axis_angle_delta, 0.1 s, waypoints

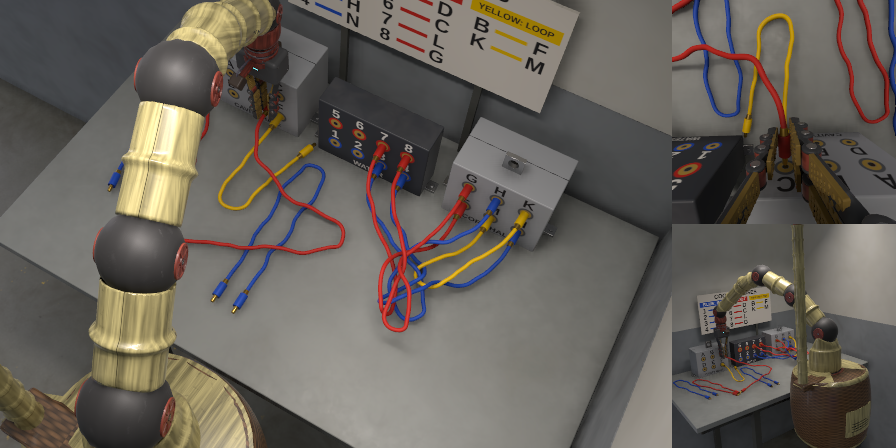R 717 226 130, 0 0 -100, -2 100 0, 15. Base. Camera -112 -385 1450, 44 23 -87, 50 -86 2

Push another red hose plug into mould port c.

position: 0.8 0.0 0.0; rotation: -0.03 -0.21 -0.98 0.1; gripper: 0.0
base: 0.0 0.0 0.0
